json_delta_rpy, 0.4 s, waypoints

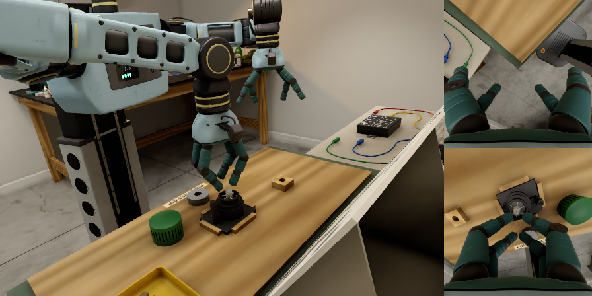R 442 -170 83, 0 0 -100, -58 -81 0, 13, tips 19 -15 131, 19 14 131, -19 9 130, -19 -8 130. L 429 153 158, 0 -1 -100, -91 -42 0, 112, tips 19 83 123, 19 -82 123, -19 -39 131, -19 38 131. Base. Camera 702 -604 346, -47 80 -37, 88 46 -10

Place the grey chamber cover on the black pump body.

{"right": {"position": {"x": -68.1, "y": 19.5, "z": 2.7}, "rotation": {"roll": 0.0, "pitch": 0.1, "yaw": 0.0}, "grip": 0.49, "thumb": {"thumb_x": 0.0, "thumb_y": -21.0, "thumb_z": 1.0}, "index": {"index_x": 0.0, "index_y": 21.0, "index_z": 0.0}, "middle": {"middle_x": 0.0, "middle_y": 26.0, "middle_z": 1.0}, "ring": {"ring_x": 0.0, "ring_y": -26.0, "ring_z": 1.0}}, "left": {"position": {"x": -0.3, "y": -0.1, "z": 0.2}, "thumb": {"thumb_x": 0.0, "thumb_y": -0.4, "thumb_z": 0.4}, "index": {"index_x": 0.0, "index_y": 0.0, "index_z": 0.4}, "middle": {"middle_x": 0.0, "middle_y": 0.5, "middle_z": -0.2}, "ring": {"ring_x": 0.0, "ring_y": -0.1, "ring_z": 0.1}}, "base": {"forward": 0.0, "left": 0.6, "turn_left": 0.0}}
